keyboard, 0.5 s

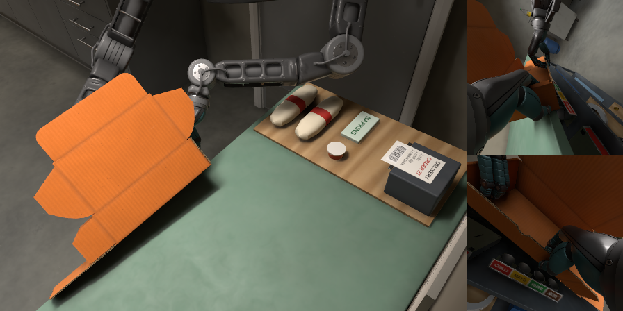R -332 811 561, 43 81 -39, 60 -58 -55, 0, tips 16 38 124, 22 51 124, 4 49 123, -12 47 121. L -168 772 688, 25 86 -45, 76 12 64, 8, tips 15 -39 123, 21 -60 123, 4 -63 123, -13 -64 121. Base. Camera 1608, -6 74 67, 100 8 0

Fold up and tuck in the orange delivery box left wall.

R> d1 r21 w2 i12 j14 L> d8 r9 s7 i12 j14 x7 ring 0 1 0
